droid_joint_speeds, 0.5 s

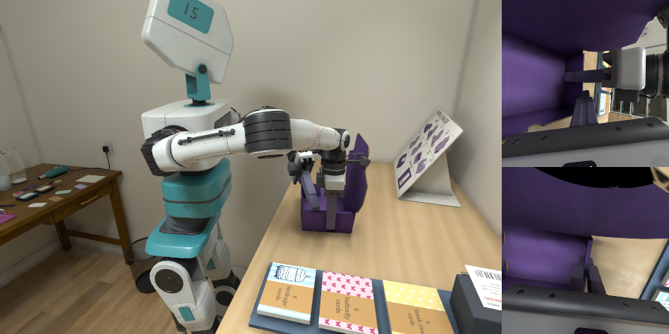R joints 108 25 -114 93 -74 74 -117, 478 -110 30, 1 0 -100, -1 -100 0, 9. L joints 67 32 -76 118 -120 45 -75, 431 -103 83, 27 -78 -56, 18 -53 83, 0. Torso joints 391. Base. Camera 383 -880 498, -17 92 -35, 99 16 -4

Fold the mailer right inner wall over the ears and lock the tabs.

[0.00, 0.00, 0.00, 0.00, 0.00, 0.00, 0.00, 0.94, 0.00, 0.01, -0.04, -0.01, -0.01, -0.04, 0.00, 1.00, -0.001, 0.000, 0.000, 0.000]
